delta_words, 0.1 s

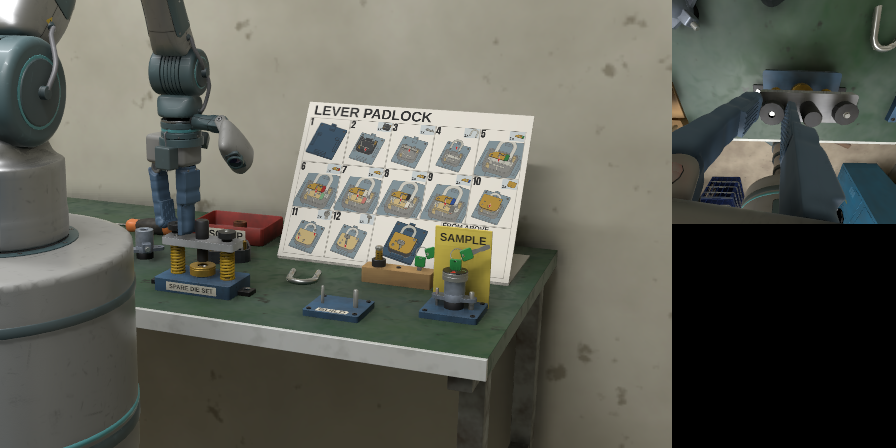R -240 416 1609, 1 100 0, 81 -1 -58, 28. Base. Camera 518, 0 25 97, 100 -1 0

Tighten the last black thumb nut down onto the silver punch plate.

R left 2 near 3 cw 12 close 5 B500500500
